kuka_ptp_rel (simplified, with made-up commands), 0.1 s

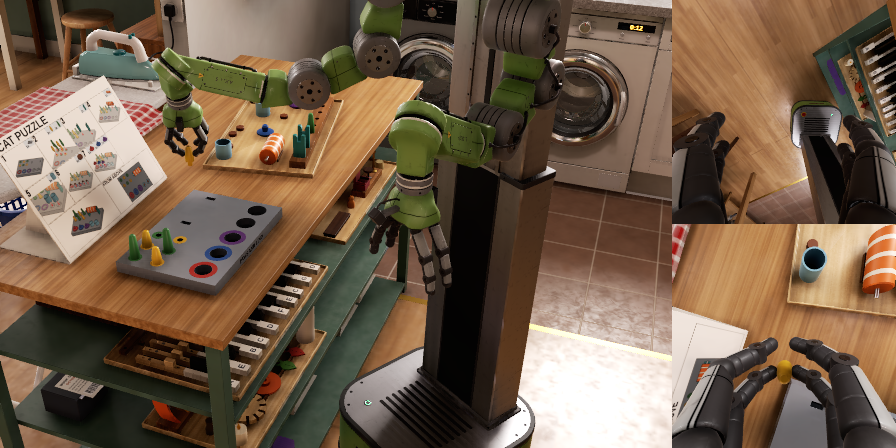R joints 32 4 48 53 109 134 -51, 427 -516 118, -21 -27 -94, -80 60 1, 12, tips 18 -14 147, 18 14 147, -18 16 147, -18 -15 147. L joints 18 -33 94 57 74 -164 146, 424 309 226, 0 0 -100, 0 -100 0, 126, tips 18 74 147, 18 -74 147, -18 -74 147, -18 74 147. Torso joints 829. Base. Camera 1209 1157 1016, -51 -68 -53, -81 59 1

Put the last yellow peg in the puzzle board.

R: PTP_REL {A1 -2.81, A2 1.32, A3 -0.99, A4 -0.73, A5 0.12, A6 -0.12, A7 1.28}
R: GRIP(11.7)
R: SET_middle({middle_x 0.0, middle_y -1.2, middle_z -0.1})
